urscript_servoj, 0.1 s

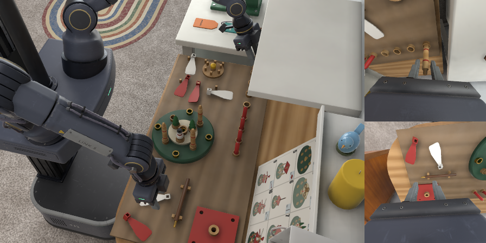R joints 15 26 4 103 -29 43 8, 473 -310 157, 14 0 -99, 0 100 0, 37. L joints 24 50 9 73 -13 29 -35, 654 341 93, 45 -16 -88, 34 94 1, 28. Torso joints 452. Base. Camera 672 -711 1106, -17 56 -81, 97 25 -3
servoj([0.2553, 0.4456, 0.0716, 1.8059, -0.5135, 0.7447, 0.1422]) # right
rq_move(168) # right
servoj([0.4199, 0.8742, 0.1576, 1.2771, -0.2278, 0.5108, -0.6135]) # left
rq_move(191) # left
set_torso([0.452])
set_base([0.000, 0.000, 0.0000])

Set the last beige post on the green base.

servoj([0.4206, 0.8743, 0.1579, 1.2762, -0.2276, 0.5119, -0.6140]) # left
rq_move(232) # left
set_base([0.000, 0.000, -0.0004])
